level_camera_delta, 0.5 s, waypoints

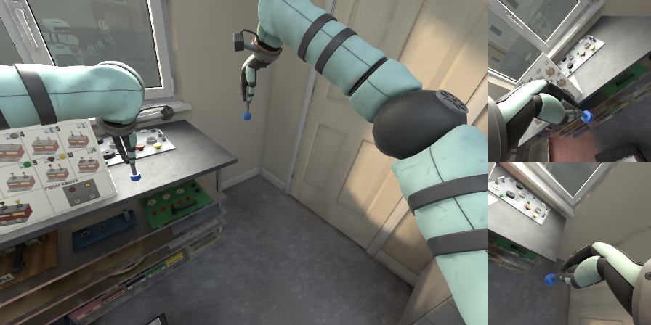R 18 126 517, -1 100 0, -31 0 95, 1, tips 13 33 104, 20 47 105, 5 46 105. L -256 251 382, 1 100 1, 74 0 -67, 0, tips 13 -34 104, 20 -49 105, 5 -44 104. Base. Head -16 21. Camera 500, 3 54 84, 100 -6 0

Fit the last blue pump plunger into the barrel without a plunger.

R499502500500498499499t501508497i499496498m500495498 L498502502500500500500t501497499i499504498m500499501 B447626439
